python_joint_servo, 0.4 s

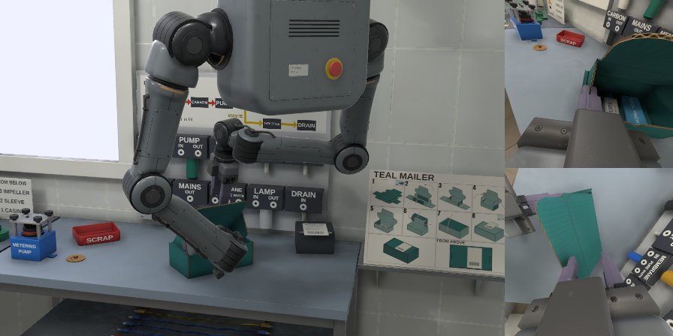R joints 15 15 -64 109 51 -98 -73, 388 -32 220, 28 -1 -96, 96 -4 28, 46. L joints 11 16 -98 70 79 -27 42, 371 82 95, 94 1 -33, 1 -100 2, 2. Torso joints 692. Base. Camera -1215 853 731, 83 -51 -23, -53 -85 1
right.servo_j([0.270, 0.269, -1.125, 1.894, 0.887, -1.703, -1.277])
right.gripper.move(0.046)
left.servo_j([0.192, 0.283, -1.716, 1.230, 1.378, -0.472, 0.726])
left.gripper.move(0.002)
torso.move(0.692)
base.move(0.000, 0.000, 0.000)

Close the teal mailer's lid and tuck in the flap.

right.servo_j([0.407, 0.396, -1.513, 1.917, 0.959, -1.493, -0.992])
left.servo_j([0.192, 0.284, -1.716, 1.227, 1.379, -0.466, 0.734])
left.gripper.move(0.000)
